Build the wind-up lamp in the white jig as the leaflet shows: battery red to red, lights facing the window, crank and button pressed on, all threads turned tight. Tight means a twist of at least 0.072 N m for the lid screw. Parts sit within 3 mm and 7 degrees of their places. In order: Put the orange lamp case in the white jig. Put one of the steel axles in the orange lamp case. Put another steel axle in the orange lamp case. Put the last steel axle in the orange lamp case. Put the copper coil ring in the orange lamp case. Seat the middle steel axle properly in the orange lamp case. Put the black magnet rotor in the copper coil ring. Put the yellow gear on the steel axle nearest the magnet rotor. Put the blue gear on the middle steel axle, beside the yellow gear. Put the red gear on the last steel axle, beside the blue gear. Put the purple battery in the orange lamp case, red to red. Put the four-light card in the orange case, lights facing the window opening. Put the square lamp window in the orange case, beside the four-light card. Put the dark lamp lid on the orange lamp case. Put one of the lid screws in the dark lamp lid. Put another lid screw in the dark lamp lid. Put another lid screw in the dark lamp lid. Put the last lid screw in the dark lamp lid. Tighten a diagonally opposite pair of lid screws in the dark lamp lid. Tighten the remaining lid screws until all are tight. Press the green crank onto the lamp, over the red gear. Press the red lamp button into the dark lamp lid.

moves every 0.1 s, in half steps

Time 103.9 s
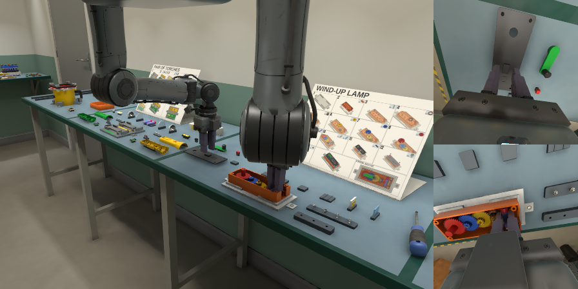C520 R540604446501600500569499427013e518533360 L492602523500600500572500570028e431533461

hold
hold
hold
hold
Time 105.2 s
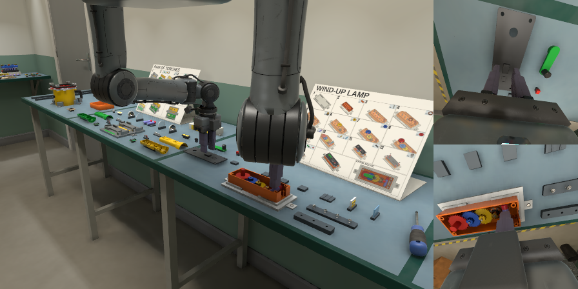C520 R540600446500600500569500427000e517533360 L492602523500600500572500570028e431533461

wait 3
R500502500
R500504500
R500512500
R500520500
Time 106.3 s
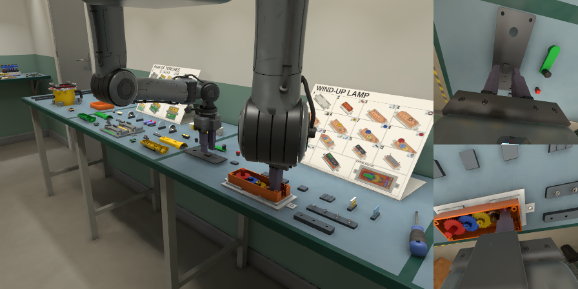C520 R540604446500600500569500427000e518533360 L492602523500600500572500570028e431533461

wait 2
R499506498
R499496498
R499480498
R502466499500500500524
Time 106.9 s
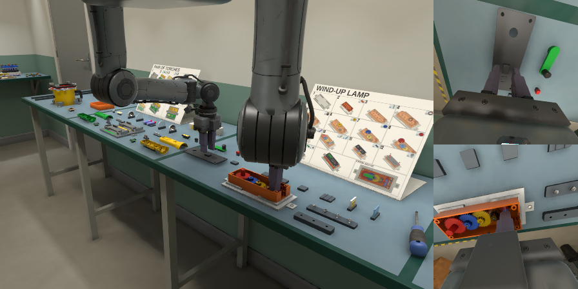C520 R540602446500600500569500427000e517533360 L492602523500600500572500570028e431533461

R519468494
R540478490
R568484483
R592488477
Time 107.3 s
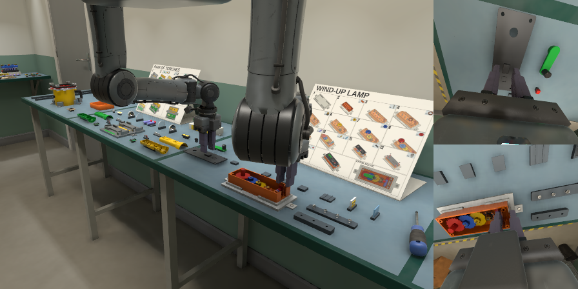C520 R549597444500600500569500427024e516533360 L492602523500600500572500570028e431533461

R602494474
R602498474
R602504474
R600508475
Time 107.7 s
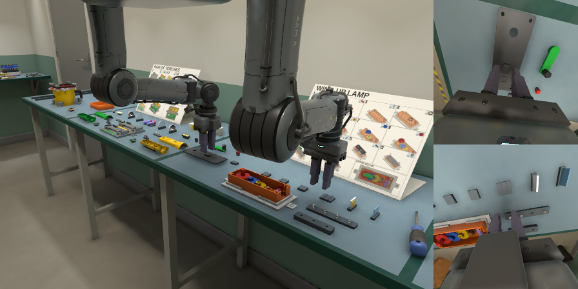C520 R572596438499600500569501427024e517533367 L492602523500600500572500570028e431533461

R591510476
R580512479
R554512487
R530512493
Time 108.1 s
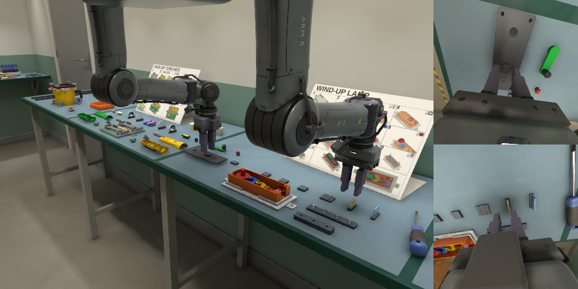C520 R589599434499600500569501427024e524533373 L492602523500600500572500570028e431533461

R512508496
hold
hold
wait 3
R500500500500498500500
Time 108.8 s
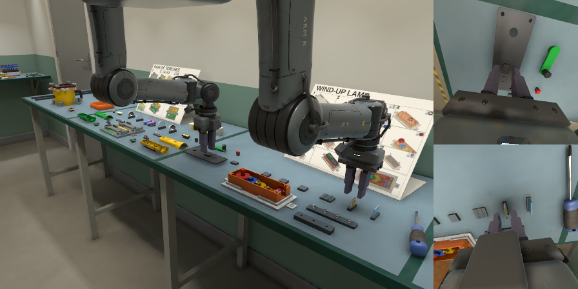C520 R590600433500600500569500427024e525533373 L492602523500600500572500570028e431533461

hold
hold
R500510500
R500520500
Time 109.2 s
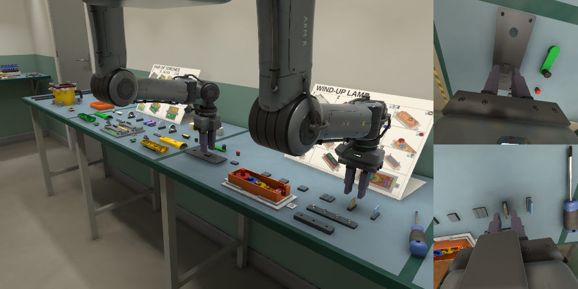C520 R590601433500600500569500428024e525533373 L492602523500600500572500570028e431533461

R502520499
R502516499
R500508500
hold
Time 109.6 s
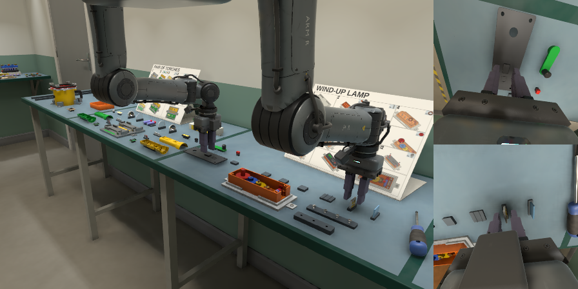C520 R590604433500600500569500428024e526533373 L492602523500600500572500570028e431533461

hold
R500500500500500500476
hold
hold
hold
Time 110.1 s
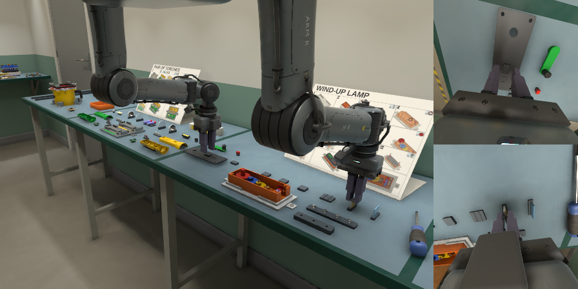C520 R590604433500600500569500428004e526533372 L492602523500600500572500570028e431533461

hold
hold
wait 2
R500490500
R498478501
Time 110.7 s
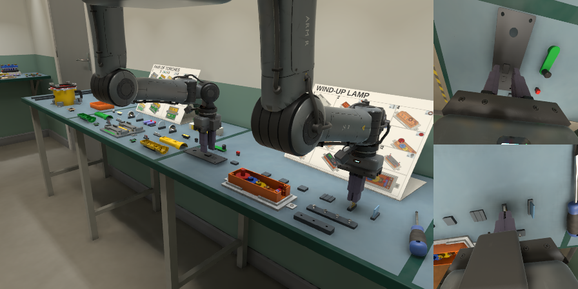C520 R590603433500600500569500428003e526533372 L492602523500600500572500570028e431533461

R481474503
R461470508
R432462514
R413456520
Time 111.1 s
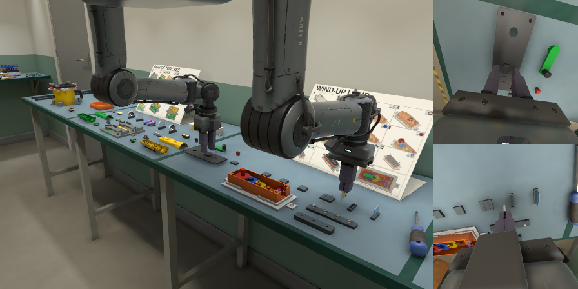C520 R582596435500600500569500428003e520533370 L492602523500600500572500570028e431533461

R404470520
R404486520
R404494520
R406496519
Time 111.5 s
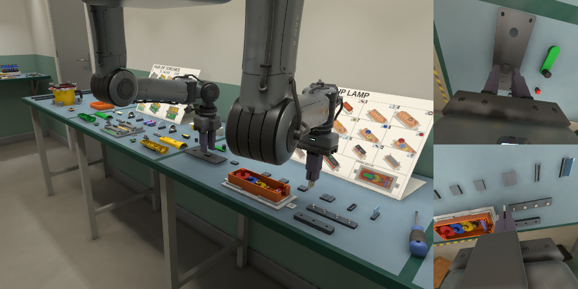C520 R560591440500600500569500428003e514533362 L492602523500600500572500570028e431533461

R414500517
R427504517
R449506512
R472506506
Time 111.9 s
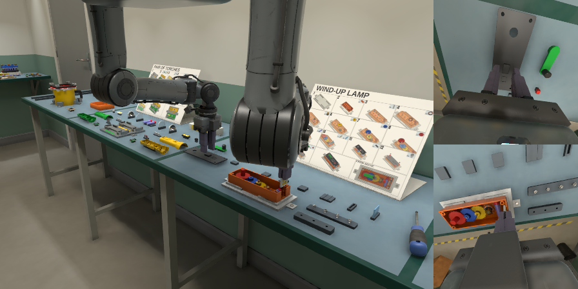C520 R544592443500600500569500428003e515532357 L492602523500600500572500570028e431533461

R488514502
R496520502
R500518500
R501512502
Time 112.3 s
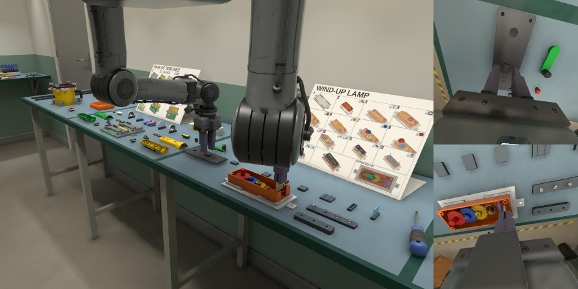C520 R543595443500600500569500428003e515532357 L492602523500600500572500570028e431533461

R502506499
R502502499
hold
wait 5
R498502501
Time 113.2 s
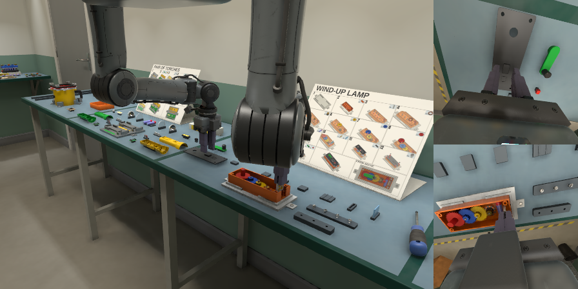C520 R543596443500600500569500428003e515532357 L492602523500600500572500570028e431533461

R498504501
R500506500
R500504500
R500504500
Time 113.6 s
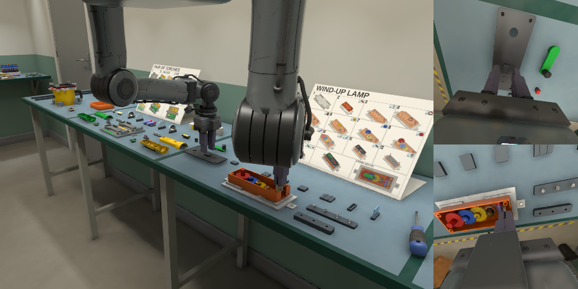C520 R542597443500600500569500428003e516532358 L492602523500600500572500570028e431533461

R500504500
R500506500
R500510500
R500500500
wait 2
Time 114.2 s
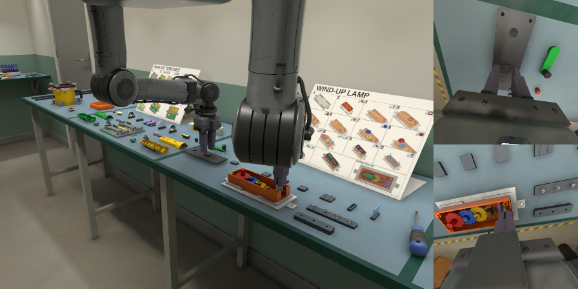C520 R543597443500600500569500428003e516532358 L492602523500600500572500570028e431533461

hold
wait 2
R500496500
R500492500
R500494500
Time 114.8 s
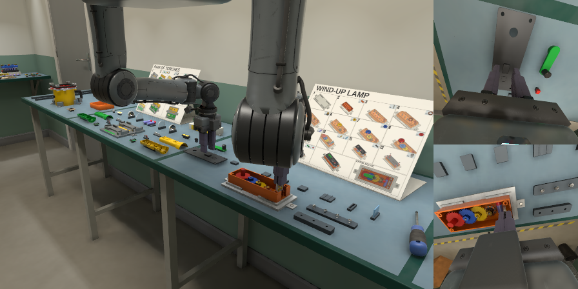C520 R543596443500600500569500428003e515532357 L492602523500600500572500570028e431533461

hold
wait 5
R501500502499500498500
R501502502496500497500
R503504501496500497500
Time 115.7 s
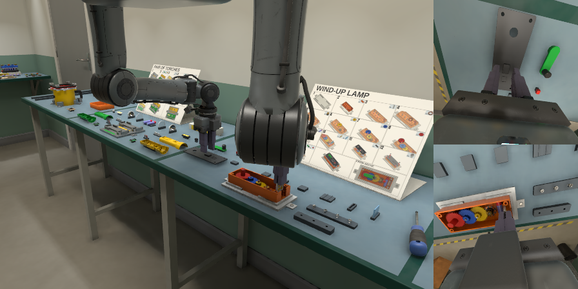C520 R543596444501600499569499428003e517532358 L492602523500600500572500570028e431533461

R500504500
R500504500
R498506501
R500504500
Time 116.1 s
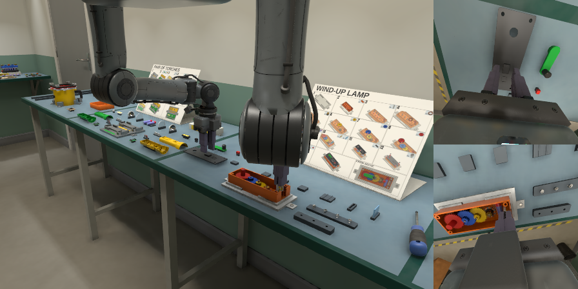C520 R543597444501600498569498428003e518532358 L492602523500600500572500570028e431533461

R500506500
R499510498
R500500500
hold
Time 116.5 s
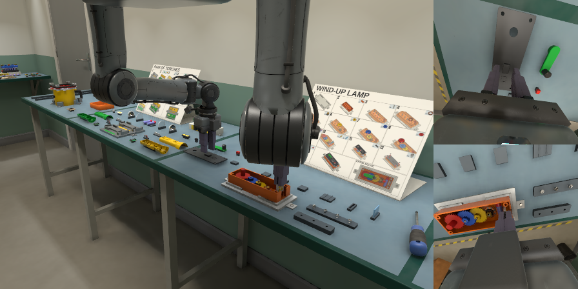C520 R543597444502600498569498428003e518532358 L492603523500600500572500570028e431533461

hold
hold
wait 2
R499500498
R499498498
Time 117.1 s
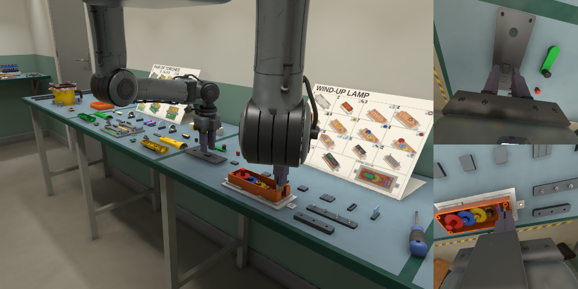C520 R543597444501600498569498428003e518532358 L492602523500600500572500570028e431533461

R500496500
R500500500
hold
R500504500
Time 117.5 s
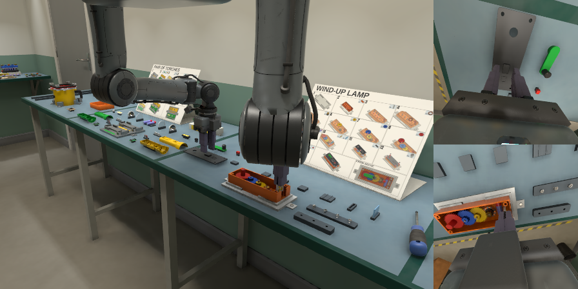C520 R543597444501600498569498428003e518532358 L492602523500600500572500570028e431533461

R500506500
hold
R500504500
R500508500
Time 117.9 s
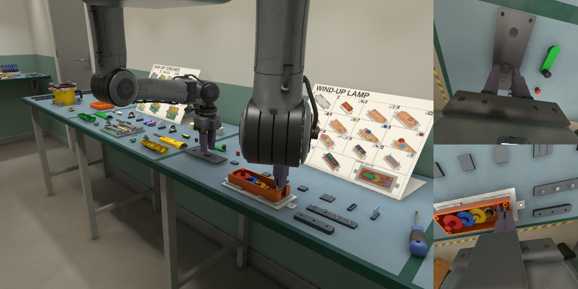C520 R543598443501600498569498428003e518532358 L492602523500600500572500570028e431533461

R500510500
R500508500
hold
R500502500
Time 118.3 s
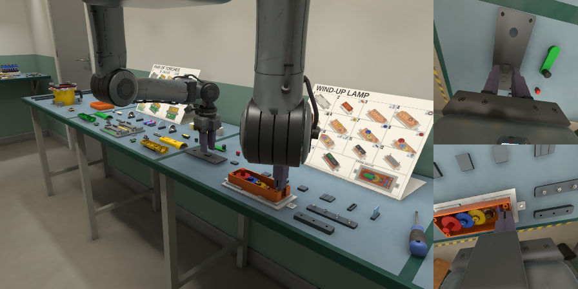C520 R543600443501600498569498428003e518532358 L492602523500600500572500570028e431533461

hold
hold
R500500500500500500510
hold
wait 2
